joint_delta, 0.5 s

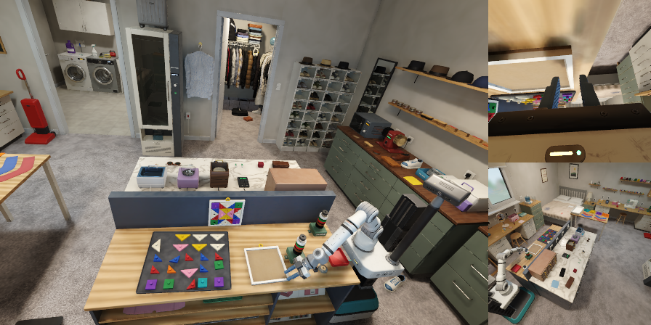R joints -23 39 91 -69 16 83, 760 238 53, 72 3 -69, -4 100 0, 30. Torso joints 359. Base. Camera 1284 911 1255, -20 -82 -53, -98 16 13

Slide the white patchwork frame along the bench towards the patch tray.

R500518503418495591500 B500500500
